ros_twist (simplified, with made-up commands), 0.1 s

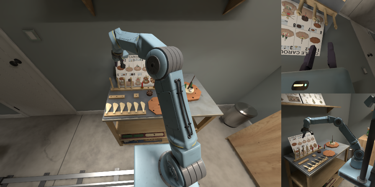R 625 321 315, 27 24 -93, -64 77 1, 33. Base. Camera 19 181 661, 68 -3 -73, -5 -100 0

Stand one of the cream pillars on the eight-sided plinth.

twist: {linear: {x: 0.036, y: 0.266, z: -0.104}, angular: {x: -0.02, y: 0.01, z: -0.23}}
gripper: {position: 0.033}
cmd_vel: {linear: {x: 0.000, y: 0.000}, angular: {z: 0.00}}
